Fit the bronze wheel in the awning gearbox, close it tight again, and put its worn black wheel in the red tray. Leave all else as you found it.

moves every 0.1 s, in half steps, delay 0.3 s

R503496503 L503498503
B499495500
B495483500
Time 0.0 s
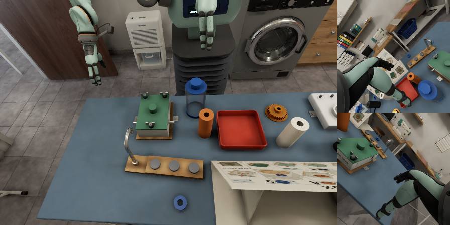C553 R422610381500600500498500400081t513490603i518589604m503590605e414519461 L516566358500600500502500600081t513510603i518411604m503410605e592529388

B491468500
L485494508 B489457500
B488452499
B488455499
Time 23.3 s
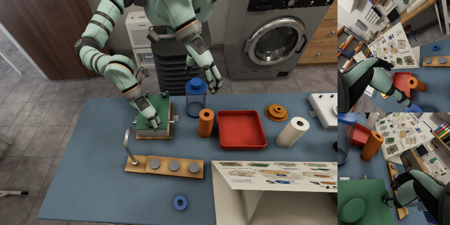C553 R473627332500600501560500420031t513517604i518561605m503561605e410595403 L513587338500600500433500574081t513510603i518411604m503410605e563536392

R491496492
R494496489t499501500
R496496486
R501496484
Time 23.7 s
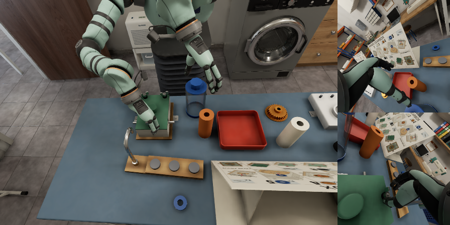C553 R471628330500600500560500420032t513517604i518561605m503561605e410596403 L513587338500600500433500574081t513510603i518411604m503410605e563536392

R505496483t496504500
R512496484
R518496486t497506499
R522496493t498507499
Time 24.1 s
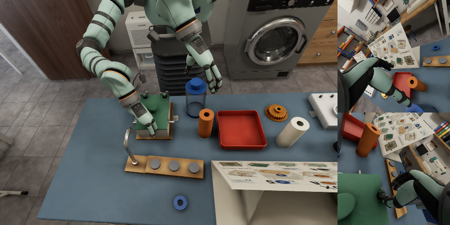C553 R471628327500600500560500420034t515514605i518561605m503561605e411596402 L513587338500600500433500574081t513510603i518411604m503410605e562536392

R525496499t500507499
R523496507
R518496513t503505499
R512496511t504503500
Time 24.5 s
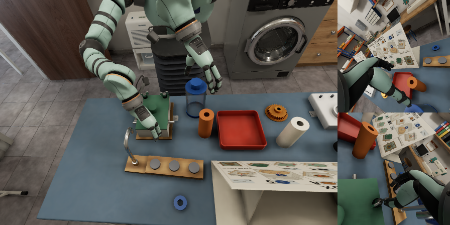C553 R474628324500600500560500420032t509516604i518561605m503561605e415595400 L512587338500600500433500574081t513510603i518411604m503410605e562536392

Rt505502500
hold
Rt505499500
Rt505499500
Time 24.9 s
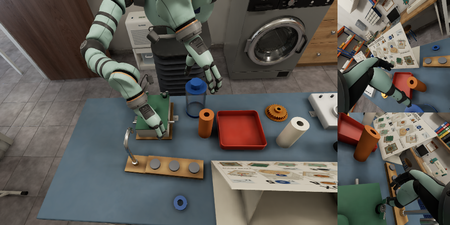C553 R477628325500600500560500420027t510521604i518561605m503561605e416595399 L513587338500600500433500574081t513510603i518411604m503410605e563536392

Rt505498501
Rt505498501
Rt504497501
hold
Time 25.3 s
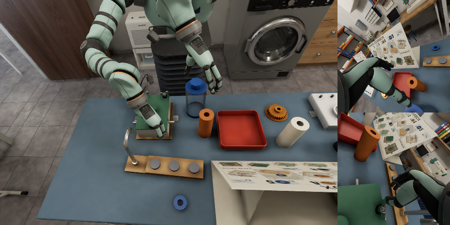C553 R477628325500600500560500420028t512521604i518561605m503561605e416595399 L513587338500600500433500574081t513510603i518411604m503410605e563536392

hold
Rt503497500
hold
R503496508
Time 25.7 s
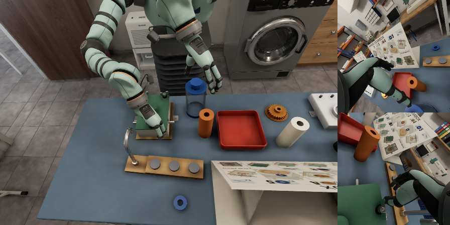C553 R477628325500600500560500420029t513519604i518561605m503561605e416595399 L513587338500600500433500574081t513510603i518411604m503410605e563536392

R506496514
R507496525
R505496537t502497501
R492498536
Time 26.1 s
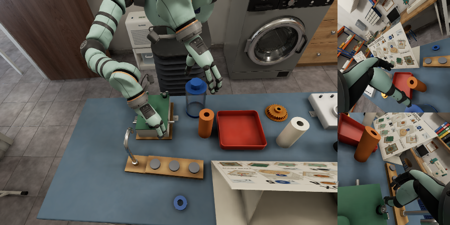C553 R477628326500600500560500420030t514518604i518561605m503561605e416595400 L513587338500600500433500574081t513510603i518411604m503410605e563536392

R473498524t500496501
R462498506
R463496488t497498500
R473496473t496500499
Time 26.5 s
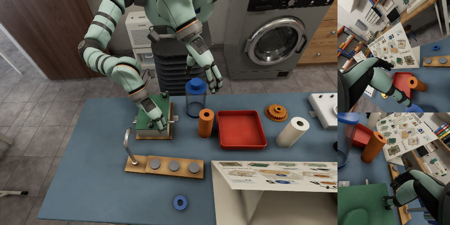C553 R477628332500600500560500420031t516517605i518561605m503561605e412596402 L513587338500600500433500574081t513510603i518411604m503410605e563536392

R491496465t497502499
R511496467
R527496476
R535496488
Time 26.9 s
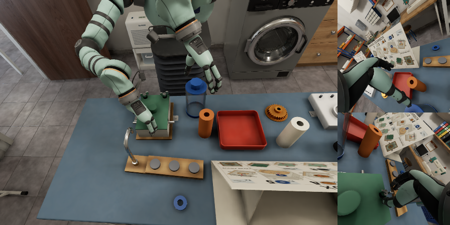C553 R470628328500600500560500420033t514515605i518561605m503561605e409596403 L512587338500600500433500574081t513510603i518411604m503410605e562536392

R539494505t501503500
R534496522t502504500
R522496536t503505500
R506496541t505504500
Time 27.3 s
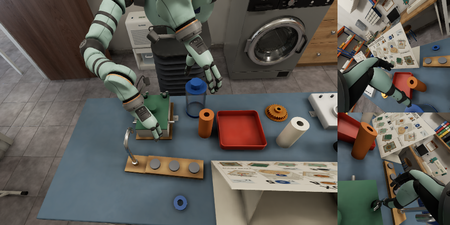C553 R475628323500600500560500420034t511514604i518561605m503561605e416594399 L513587338500600500433500574081t513510603i518411604m503410605e562536392

R488496540
R470496527t504498500
R462498509t502496501
R463498491t501495501
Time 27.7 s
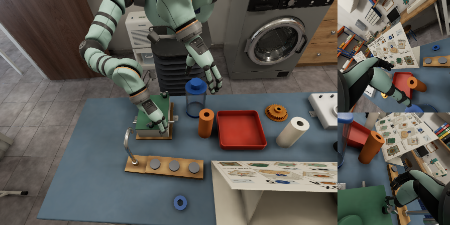C553 R478627330500600500560500420026t512522604i518561605m503561605e414596400 L513587338500600500433500574081t513510603i518411604m503410605e563536392

R472498475t499494501
R488498465t496494500
R506496463t494497500
R524496470t493500500
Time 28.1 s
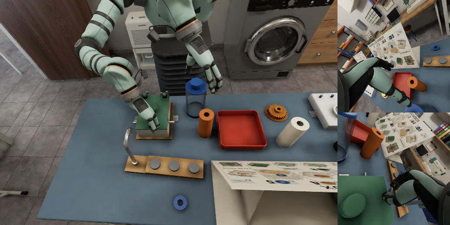C553 R471627331500600500560500420028t518520604i518561605m503561605e409596403 L513587338500600500433500574081t513510603i518411604m503410605e563536392

R537496485t494504499
R540496504t496506499
R537494522t499508499
R525494535t502507500
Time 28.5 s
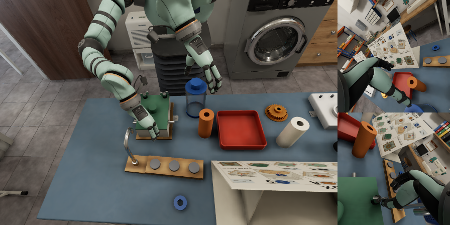C553 R473627324500600501560500420037t512511605i518561605m503561605e414594400 L512587338500600500433500574081t513510603i518411604m503410605e562536392

R507496544t505506500
R488498540t507502501
R472498528t507499501
R464498510t505496501
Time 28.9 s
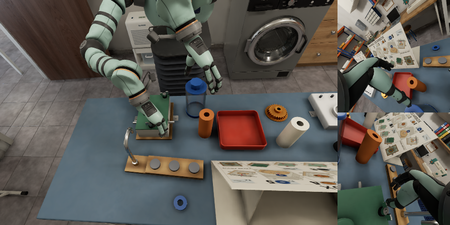C553 R479627328500600500560500420028t507520603i518561605m503561605e416595399 L513587338500600500433500574081t513510603i518411604m503410605e562536392

R461498492t503494501
R470498476t500493501
R485498465t497494501
R504496463t494496500
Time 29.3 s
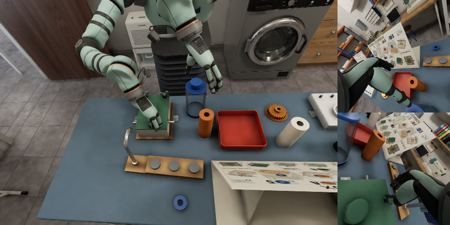C553 R473627332500600500560500420025t516523604i518561605m503561605e409596403 L513587338500600500433500574081t513510603i518411604m503410605e563536392

R522496469t493500499
R536496484t494504499
R541496502t496507499
R536496519t499508499
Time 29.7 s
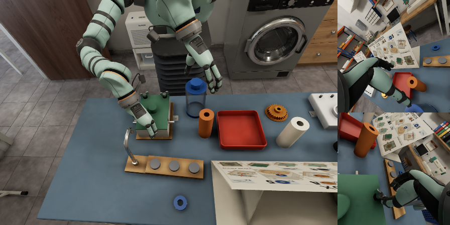C553 R471627325500600501560500420037t516511605i518561605m503561605e412594401 L512587338500600500433500574081t513510603i518411604m503410605e562536392

R525494535t502508500
R508496542t504507500
R491498540t505503500
R474496525t503499500
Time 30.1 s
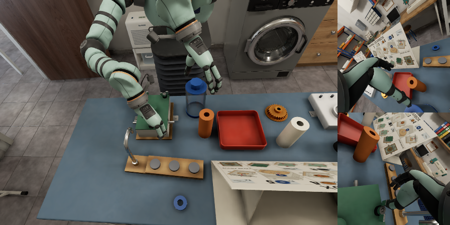C553 R478627326500600500560500420032t507516604i518561605m503561605e417594399 L513587338500600500433500574081t513510603i518411604m503410605e562536392

R466496507
R471498493
R482498487
R492496490t500499500
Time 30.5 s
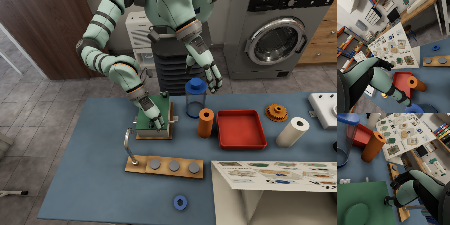C553 R475627332500600500560500420029t512520604i518561605m503561605e411596402 L513587338500600500433500574081t513510603i518411604m503410605e563536392

R498496496
hold
hold
R503480505
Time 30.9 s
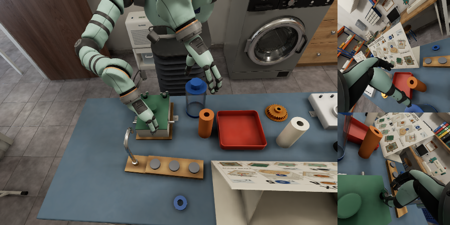C553 R471627329500600500560500420031t513518604i518561605m503561605e409595403 L513587338500600500433500574081t513510603i518411604m503410605e563536392

R502466510t500497500i500504500m500504500
R502468518500510500500t500495500i500505500m500505500
R501476525500522500500
R502486531500530500500e490504508
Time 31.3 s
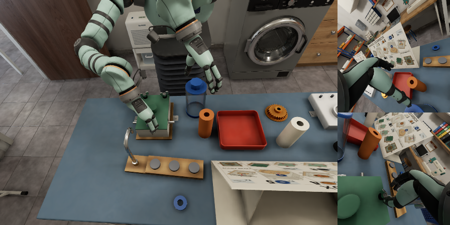C553 R471625330500600500560500420031t513517604i518561605m503561605e409594403 L513587338500600500433500574081t513510603i518411604m503410605e563536392

R503496535500534500500
R502500537500534500500
R502502537501534501500
R502502540503536500500
